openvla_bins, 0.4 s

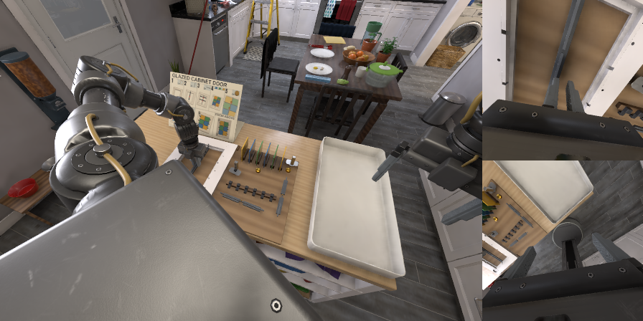R 319 64 349, 0 64 77, 67 57 -48, 110. L -209 11 874, 0 64 77, 96 20 -17, 15. Base. Head 48 50. Camera 1613, 0 -64 -77

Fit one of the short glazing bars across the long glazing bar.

128 128 128 128 128 128 255 165 148 104 129 88 83 35 128 128 128 128 128
